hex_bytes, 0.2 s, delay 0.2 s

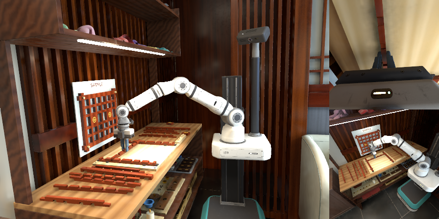R -251 430 1335, 0 100 0, 95 0 -32, 13. Base. Camera 455, -1 15 99, 100 5 0

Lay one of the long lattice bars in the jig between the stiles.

7FD802827800800800BF3800800800
